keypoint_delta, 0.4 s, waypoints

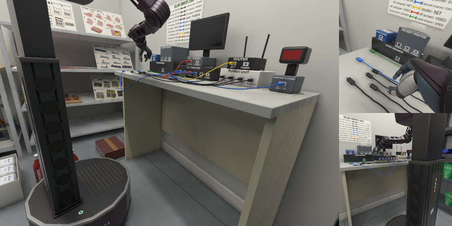R -174 -4 1100, -25 90 36, 72 -8 69, 11, tips 13 23 104, 13 56 105, 6 36 62, -9 34 55, -18 33 50. Base. Camera 939, 2 31 95, 100 -6 0

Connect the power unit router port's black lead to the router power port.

R492565514484486522482490511t500500500i500500500m500500499l501500499 B500500500
